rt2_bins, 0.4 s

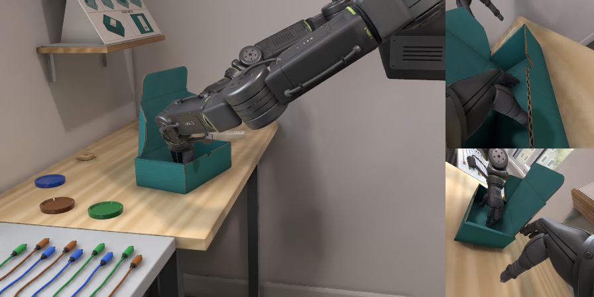R 595 -175 902, 17 20 -96, 58 77 26, 81, tips 13 -11 103, 16 86 105, 4 90 106, -11 90 102, -24 88 86. L 590 21 791, 7 -3 -100, -29 96 -5, 81, tips 12 14 100, 18 -89 104, 3 -91 105, -11 -90 102, -24 -88 86. Base. Camera 20 1153 1221, 37 -89 -28, -93 -37 -3

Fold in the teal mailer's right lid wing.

0 129 170 129 138 122 85 0 128 128 128 130 131 127 128 128 128 128 128 128 128 128 128 128 128 128 128 128 128 0 128 128 128 128 128 128 129 130 128 128 128 128 128 128 128 128 128 128
